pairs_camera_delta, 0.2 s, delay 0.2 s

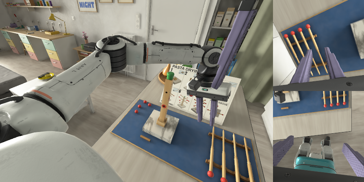R 198 10 181, 0 81 59, 71 42 -57, 128. L 281 118 492, 21 88 42, -70 -17 70, 32. Base. Head 45 36. Camera 624, 0 -81 -59

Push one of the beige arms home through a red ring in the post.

R: position x=+0 y=+0 z=+0 | L: position x=+37 y=+95 z=+40 rotation rx=-2.0 ry=-6.0 rz=-9.1 | base forward=+0 left=+0 turn_left=+0.0 | head pan=+0.1 tilt=+0.1
